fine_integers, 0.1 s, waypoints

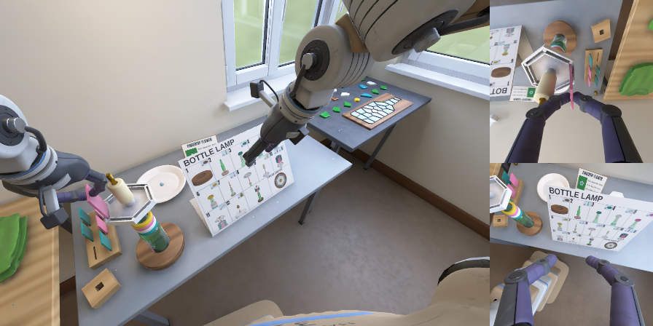R 380 -167 390, 38 18 -91, 42 -91 0, 46, tips 0 -31 146, 0 31 147. L 422 192 357, 39 9 -92, -23 97 0, 0, tips 0 9 145, 0 -7 146. Base. Head -20 45. Camera 98 -28 677, 66 -24 -71, -34 -94 0
37995,-16686,39033,-29126,-6416,-6372,4585,0,-3146,14606,0,3098,14650,42232,19212,35674,-3131,27141,598,0,0,882,14528,0,-660,14575,0,0,0,-3476,7843

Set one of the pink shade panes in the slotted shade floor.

37952,-16693,39054,-29101,-6310,-6422,4592,0,-3228,14599,0,3180,14641,42061,19258,35739,-3121,27142,591,0,0,-47,14118,0,784,13824,-12,5,-3,-3451,7837
